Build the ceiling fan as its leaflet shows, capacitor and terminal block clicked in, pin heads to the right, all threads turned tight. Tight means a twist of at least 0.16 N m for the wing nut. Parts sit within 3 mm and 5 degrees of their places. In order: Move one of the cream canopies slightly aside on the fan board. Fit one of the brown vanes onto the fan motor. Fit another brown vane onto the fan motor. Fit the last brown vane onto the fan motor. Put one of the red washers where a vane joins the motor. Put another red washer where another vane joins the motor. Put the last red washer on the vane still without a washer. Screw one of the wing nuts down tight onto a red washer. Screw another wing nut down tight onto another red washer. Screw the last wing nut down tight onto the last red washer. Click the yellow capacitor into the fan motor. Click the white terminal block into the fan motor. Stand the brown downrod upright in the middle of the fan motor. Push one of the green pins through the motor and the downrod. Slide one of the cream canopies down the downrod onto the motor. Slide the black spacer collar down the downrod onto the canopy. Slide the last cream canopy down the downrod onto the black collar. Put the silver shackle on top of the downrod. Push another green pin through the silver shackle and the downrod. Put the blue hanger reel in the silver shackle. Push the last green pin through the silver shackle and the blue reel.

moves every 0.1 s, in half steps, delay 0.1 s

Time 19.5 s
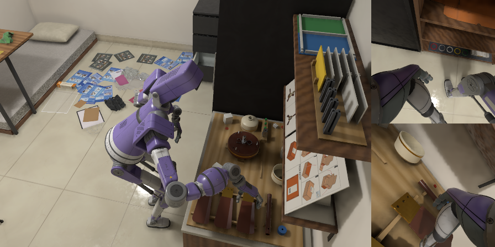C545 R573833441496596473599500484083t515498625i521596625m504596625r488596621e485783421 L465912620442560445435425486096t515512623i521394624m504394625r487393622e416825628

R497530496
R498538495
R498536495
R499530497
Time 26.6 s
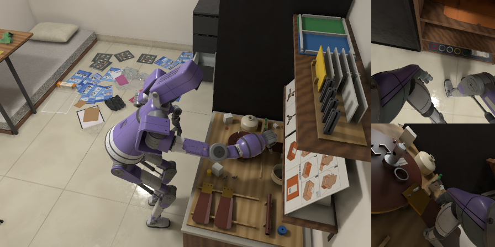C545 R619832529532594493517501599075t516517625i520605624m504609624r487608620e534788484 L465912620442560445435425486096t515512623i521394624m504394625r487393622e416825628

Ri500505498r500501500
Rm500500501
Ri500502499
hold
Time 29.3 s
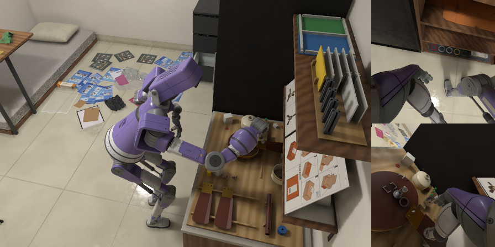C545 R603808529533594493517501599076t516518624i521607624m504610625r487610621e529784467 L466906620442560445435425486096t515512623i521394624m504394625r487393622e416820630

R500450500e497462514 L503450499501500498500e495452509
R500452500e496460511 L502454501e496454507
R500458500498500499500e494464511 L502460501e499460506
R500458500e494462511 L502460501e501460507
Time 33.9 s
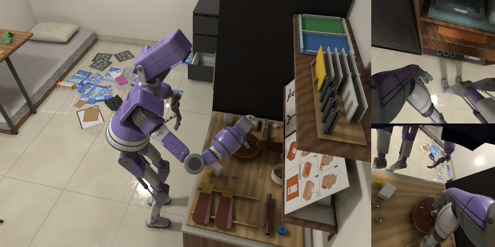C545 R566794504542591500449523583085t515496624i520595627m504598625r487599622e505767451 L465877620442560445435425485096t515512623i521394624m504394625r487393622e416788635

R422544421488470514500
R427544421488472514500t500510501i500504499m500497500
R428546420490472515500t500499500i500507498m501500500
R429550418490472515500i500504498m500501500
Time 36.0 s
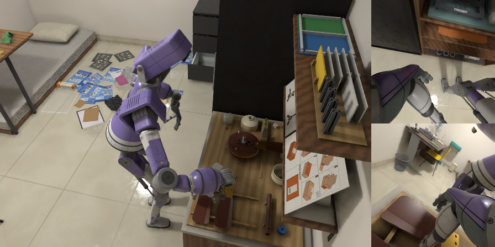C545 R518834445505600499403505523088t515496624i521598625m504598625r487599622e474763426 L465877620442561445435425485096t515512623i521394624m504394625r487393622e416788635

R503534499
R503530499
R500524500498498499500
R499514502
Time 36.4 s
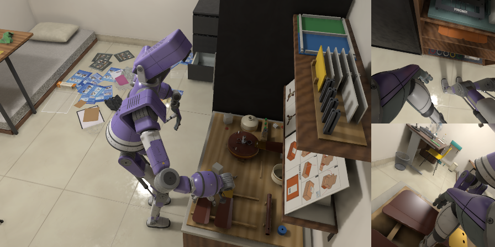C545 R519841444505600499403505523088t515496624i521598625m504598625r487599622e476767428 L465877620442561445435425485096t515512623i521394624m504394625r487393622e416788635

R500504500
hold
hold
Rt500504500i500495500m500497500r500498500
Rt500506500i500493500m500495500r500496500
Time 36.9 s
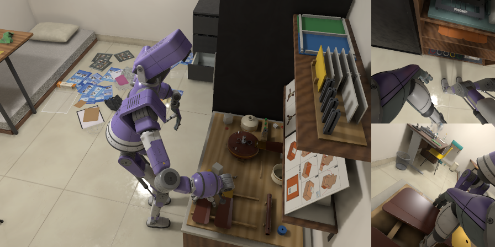C545 R519843445506600499403506522088t515496624i521598625m504598625r487599622e476768429 L465877620442561445435425485096t515512623i521394624m504394625r487393622e416788635

Ri500493500m500495500r500496500
Rt500505500i500493500m500495500r500496500
Rt500505500i500493500m500495500r500496500
Rt500502500i500498500m500495500r500496500
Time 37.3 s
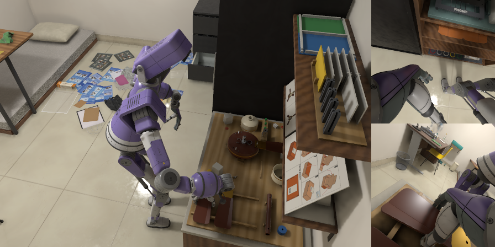C545 R519843445506600499403506522074t515502624i521589625m504592625r488594622e476768429 L465877620442561445435425485096t515512623i521394624m504394625r487393622e416788635

Rt499500500m500495500r500496500
Rm500495500r500495500
Rt500502500i500498500m501500500r500495500
Rt501510501i500494501m500499500r500493500
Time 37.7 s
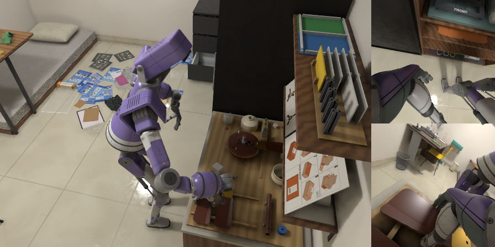C545 R519843444506600499403506522072t515501624i521589625m504587625r488588622e476768429 L465877620442561445435425485096t515512623i521394624m504394625r487393622e416788635

Rt501517501i500491501m500498500
Rt501521499i500489500m500495499r500498500
Rt500520499r500498500
Rt500519499
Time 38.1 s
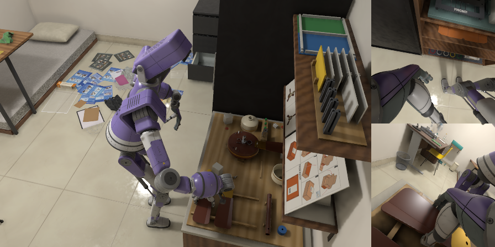C545 R519843444506600499403506522069t516504625i521588625m504587625r487586622e476768429 L465877620442561445435425485096t515512623i521394624m504394625r487393622e416788635

Ri500489500
Rt499518500
hold
R500496500
R500476500
R500454504500504500500e497474485
R501440528500520500500
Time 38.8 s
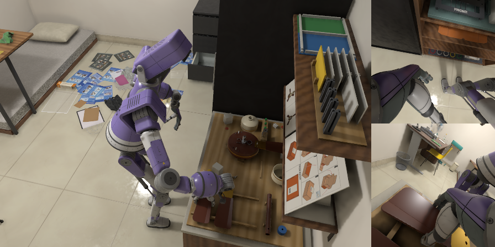C545 R519841445506600499403506522069t515504625i521588625m504587625r487587622e475767428 L465877620442561445435425485096t515512623i521394624m504394625r487393622e416788635

R501434553502536501500
R505434571502548501500
R508438577502552501500
R514440583502554501500
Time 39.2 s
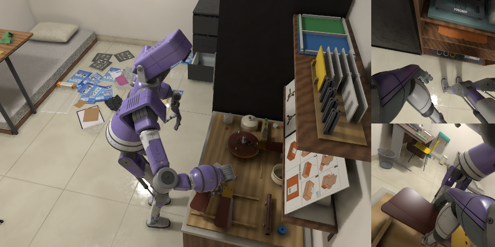C545 R519827454505600497411506544069t515504625i521588625m504587625r487587622e474762425 L465877620442561445435425485096t515512623i521394624m504394625r487393622e416788635

R519442586502554501500
R524442590502554501500
R528444590503552499500
R534446592501552498500
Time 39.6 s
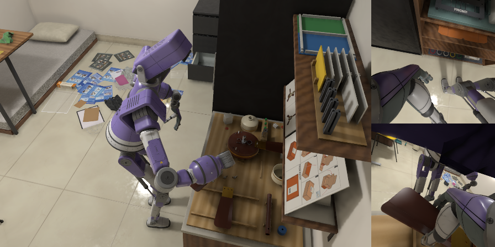C545 R523814473503600496435505576069t515504625i521588625m504587625r487587622e476762426 L465877620442561445435425485096t515512623i521394624m504394625r487393622e416788635

R537448595500554500500
R542450598502552501500e542512527
R548452601503552499500e550514534
R550460600501552498500
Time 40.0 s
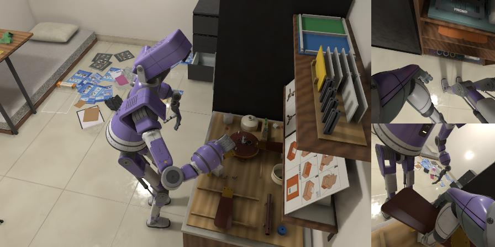C545 R530803493502600495468506595069t515504625i521588625m504587625r487587622e483765431 L465877620442561445435425485096t515512623i521394624m504394625r487393622e416788635

R552466601501552498500
R554468602501550498500
R555474600501548498500
R557482601501548498500
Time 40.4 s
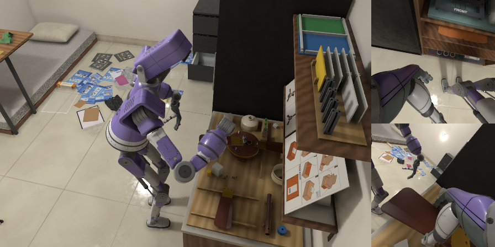C545 R541795515500600494506506600069t515504625i521588625m504587625r487587622e496769442 L465877620442561445435425485096t515512623i521394624m504394625r487393622e416788635

R559488605501548498500
R558496607500548500500
R557504604500550500500
R552514601499548497500
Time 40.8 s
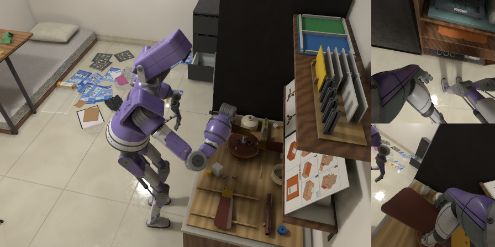C545 R553792537498600495540506591069t515504625i521588625m504587625r487587622e508771460 L465877620442561445435425485096t515512623i521394624m504394625r487393622e416788635

R546524596499544497500
R537526579499536497500
R527528563499530497500
R524536561499530497500
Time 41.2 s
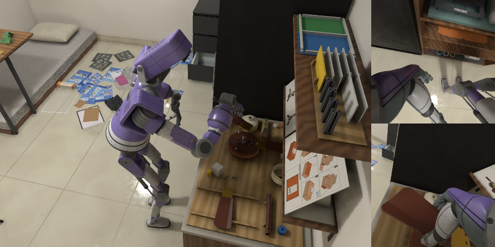C545 R562796558497600495567506574069t515504625i521588625m504587625r487587622e515772480 L465877620442561445435425485096t515512623i521394624m504394625r487393622e416788635

R522546564500532500500
R521562575500538500500
R516574579498540499500e490512590
R506584576498538499500e493498580
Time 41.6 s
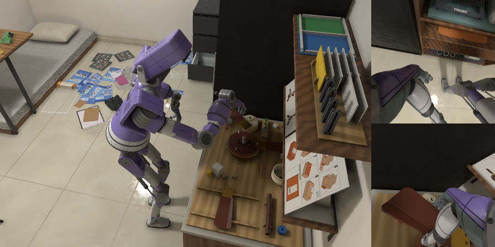C545 R567805572496600496583506556069t515504625i521588625m504587625r487587622e515774496 L465877620442561445435425485096t515512623i521394624m504394625r487393622e416788635

R499578561498534499500e498486563
R498564542499526497500e499484547
R498544524499516497500e499488531
R500522513e500492516
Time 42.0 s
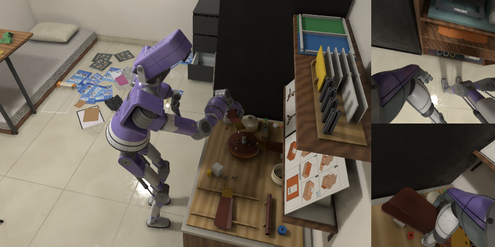C545 R567821586495600496594506534069t515504625i521588625m504587625r487587622e514772511 L465877620442561445435425485096t515512623i521394624m504394625r487393622e416788635

R501508503500502500500
hold
hold
hold
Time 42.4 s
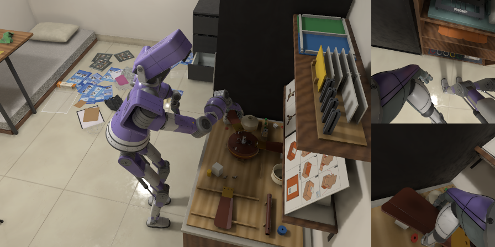C545 R567824587495600496595506530069t515504625i521588625m504587625r487587622e514771513 L465877620442561445435425485096t515512623i521394624m504394625r487393622e416788635

R500504500
R500510500499502502500
R500512500e501496503
R500510500e502494501
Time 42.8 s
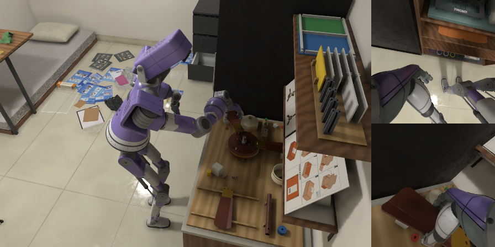C545 R567825587494600496595506530069t515504625i521588625m504587625r487587622e513772513 L465877620442561445435425485096t515512623i521394624m504394625r487393622e416788635

R501510498t500518499m499496500r501497500e503496499
R500512500e502498501
R500512500e502498501
R500510500e502498501
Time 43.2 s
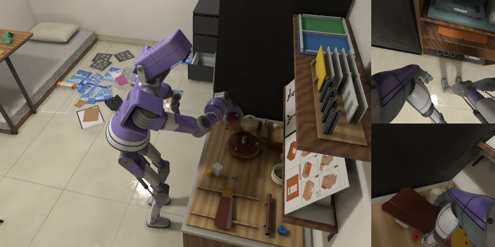C545 R567828587494600496595506529068t515504624i521588625m503587625r488587622e514771513 L465877620442561445435425485096t515512623i521394624m504394625r487393622e416788635

R500510500e502498501
R500510500e501498503
R500510500e501496503
R500510500e501496503
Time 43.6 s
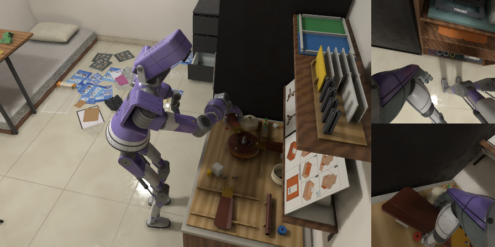C545 R567830587494600496595506529068t515504624i521588625m503587625r488587622e514770514 L465877620442561445435425485096t515512623i521394624m504394625r487393622e416788635

R500510500e501498503
R500508500e502498501
hold
hold
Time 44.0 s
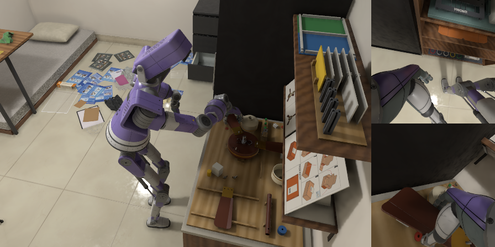C545 R567832587495600496595506529068t515504624i521588625m503587625r488587622e514770514 L465877620442561445435425485096t515512623i521394624m504394625r487393622e416788635

hold
Rt500513500i500492500m501498500r500498500
Rt500509500i500494500m501499500r500499500
Rt499507500i500495500
Rt499505500i500496500m500499500r500499500
Rt500504500i500497500
Rt500503500i500498500m500499500r500499500
Rt500501500i500499500m500499500r500499500
Rt500501500i500501500m500501500r500501500
Rt500499500m500502500r500502500
Rt500499500i500502500m500503500r500503500
Rt500498500i500503500m500503500r500503500
Rt500495500i500506500m500506500r500507500
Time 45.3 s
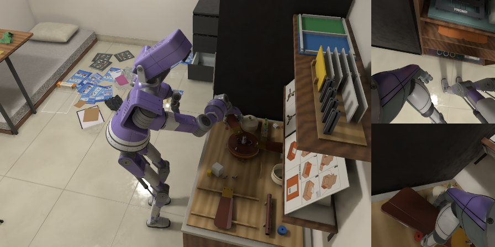C545 R567832587495600496595506529074t515501624i521590625m504590625r488589622e514770514 L465877620442561445435425485096t515512623i521394624m504394625r487393622e416788635

Rt500494500i500507500m500508500r500508500
Rm500506500
Rt500499500
Rr500501500
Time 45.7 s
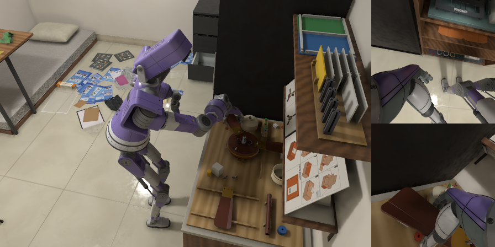C545 R567832587495600496595506529087t515496624i521598625m504598626r488598622e514770514 L465877620442561445435425485096t515512623i521394624m504394625r487393622e416788635

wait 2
R500482500e509486496
R501464498e520472488
R504456489504500502500
R503460477508500502500
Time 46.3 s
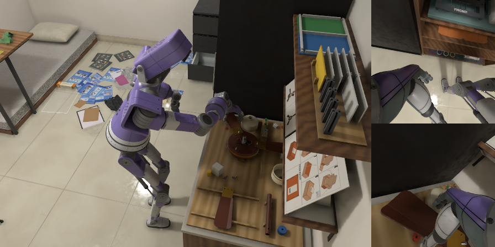C545 R567827587495600496595506530087t515496624i521598625m504598626r488598622e516767513 L465877620442560445435425486096t515512623i521394624m504394625r487393622e416788635

R505466462512500502500
R505476448516502504500
R503476436520502504500
R500470420528500504500
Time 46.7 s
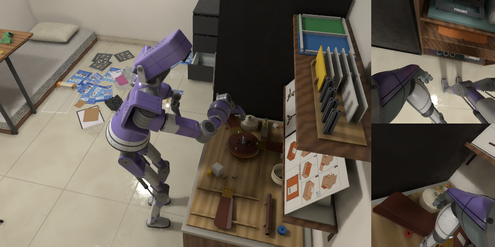C545 R568820578492599507595505529087t515496624i521598625m504598626r488598622e519766500 L465877620442560445435425486096t515512623i521394624m504394625r487393622e416788635

R495462404532500504500
R488458391536500506500
R478458390537500507500
R471460393536500508500
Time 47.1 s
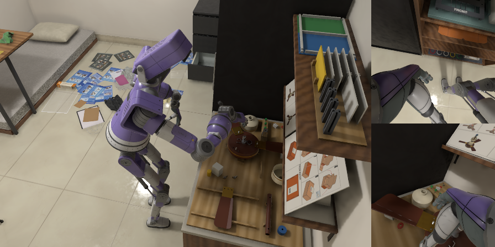C545 R567812558490595530595501530087t515496624i521598625m504598626r488598622e515769472 L465877620442560445435425485096t515512623i521394624m504394625r487393622e416788635

R465460392535500507500
R458460397534500505500e422474385
R451462398534500505500
R447464401533500506500
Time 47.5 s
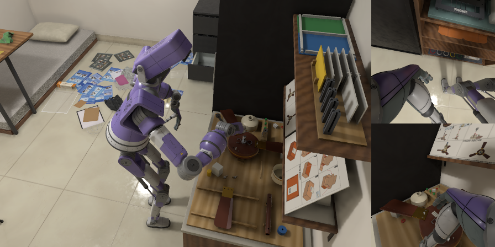C545 R558802536486583554595497530087t515496624i521598625m504598626r488598622e500767445 L465876620442560445435425485096t515512623i521394624m504394625r487393622e416788635

R442468405532500508500
R439468408533500506500
R438470414531500506500
R444474427527500505500
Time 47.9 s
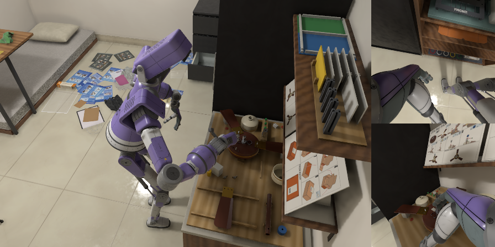C545 R546794516483568571596494528087t515496624i521598625m504598626r488598622e479756425 L465877620442560445435425485096t515512623i521394624m504394625r487393622e416788635

R457480445519502503500
R472488464512500502500
R487496482
R497500494504500502500
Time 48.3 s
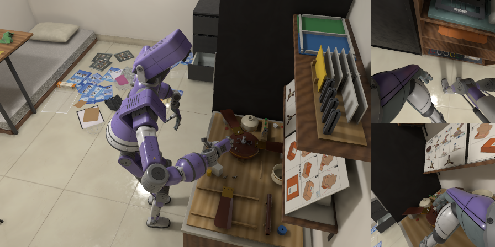C545 R537790506482558579596493527087t515496624i521598625m504598626r488598622e465748418 L465877620442561445435425485096t515512623i521394624m504394625r487393622e416788635

R500500500
hold
hold
B501502500
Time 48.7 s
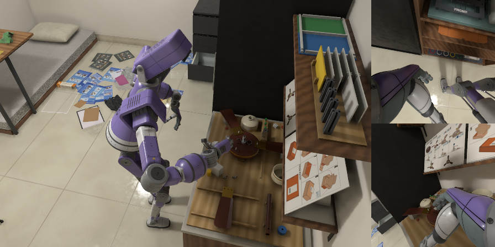C545 R537790506482557580596493527087t515496624i521598625m504598626r488598622e465747418 L465877620442561445435425485096t515512623i521394624m504394625r487393622e416788635

B501506500
B502510500
B504513500
B505517500
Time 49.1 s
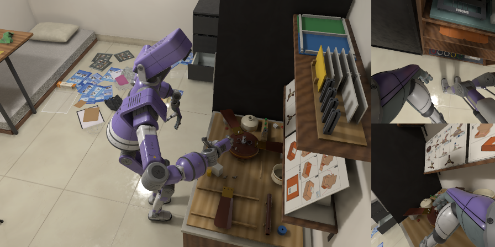C545 R538790509482557580596493527087t515496624i521598625m504598626r488598622e465747420 L466877623442561445435425485096t515512623i521394624m504394625r487393622e416788637

B506521500
B506524500
B507526500
B508529501
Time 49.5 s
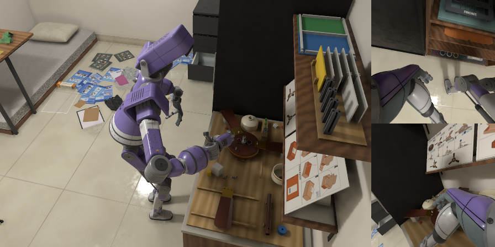C545 R540790518482557580596493527087t515496624i521598625m504598626r488598622e467747429 L468877632442561445435425485096t515512623i521394624m504394625r487393622e418788646

L500500500 B509532501
B509535500
B509536500
B510536500
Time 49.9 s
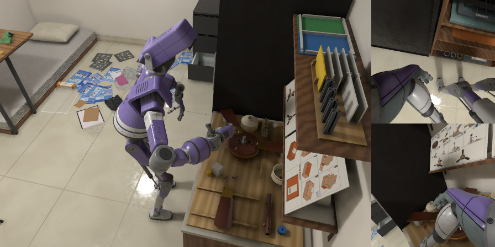C545 R544790532482557580596493527087t515496624i521598625m504598626r488598622e471747443 L471877646442561445435425485096t515512623i521394624m504394625r487393622e421788659

B510538501
B510539501
B511539500
B511538500
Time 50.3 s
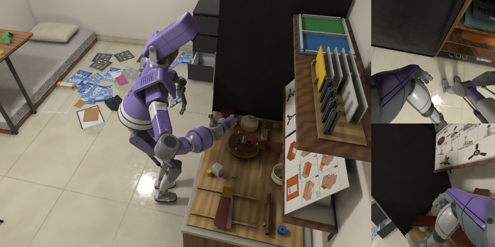C545 R548790549482557580596493527087t515496624i521598625m504598626r488598622e475747459 L475877663443561445435425485096t515512623i521394624m504394625r487393622e425788676

B510538500
B510536500
B509535500
B509534501
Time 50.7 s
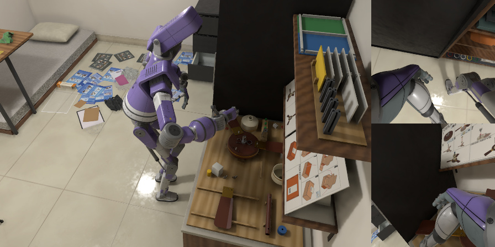C545 R551790566482557580596493527087t515496624i521598625m504598626r488598622e479747476 L479877680443561445435425485096t515512623i521394624m504394625r487393622e429788692

B508532501
B508529500
B507526500
B507524500
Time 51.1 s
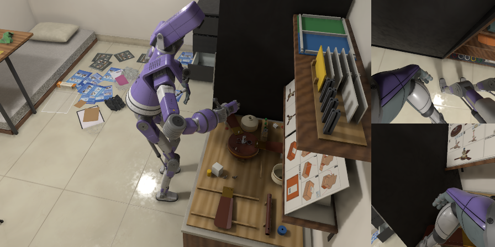C545 R554790580481557580596493527087t515496624i521598625m504598626r488598622e482747490 L482877693443560445435425485096t515512623i521394624m504394625r487393622e432788706

B506520500
B504516500
B503513500
B502509500
